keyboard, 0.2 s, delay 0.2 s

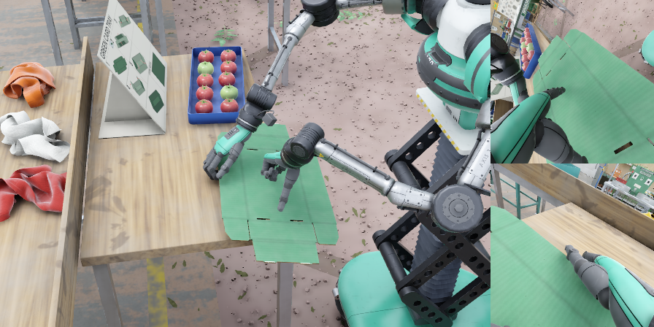R -51 999 1226, 9 96 -25, -94 0 -34, 0, tips 64 96 80, 23 80 105, 5 84 111, -14 79 106, -32 68 91. L 57 957 1112, -31 93 -20, 13 -16 -98, 96, tips 15 12 123, 26 -136 106, 4 -151 105, -10 -37 59, -21 -37 54. Base. Camera 1003, -1 61 79, 100 2 0

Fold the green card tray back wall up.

L> d4 f21 s2 k1 l1 x1 index 0 -1 -1
